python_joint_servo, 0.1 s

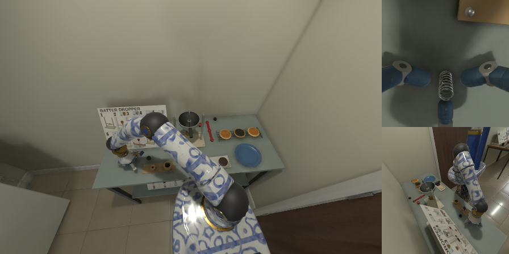R joints -36 63 25 77 -30 46 -80, 411 434 18, -1 1 -100, -86 51 1, 36, tips 0 -26 132, 23 13 132, -22 13 133. Torso joints 587. Base. Camera 14 135 805, 61 -13 -78, -21 -98 0
arm.servo_j([-0.623, 1.103, 0.433, 1.345, -0.525, 0.801, -1.397])
arm.gripper.move(0.036)
arm.move_thumb(0.000, -0.026, 0.132)
arm.move_index(0.023, 0.013, 0.132)
arm.move_middle(-0.022, 0.013, 0.133)
torso.move(0.587)
base.move(0.000, 0.000, 0.000)

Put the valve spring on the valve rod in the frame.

arm.servo_j([-0.623, 1.104, 0.433, 1.344, -0.525, 0.801, -1.398])
arm.gripper.move(0.031)
arm.move_thumb(0.000, -0.022, 0.132)
arm.move_index(0.021, 0.012, 0.132)
arm.move_middle(-0.019, 0.011, 0.133)
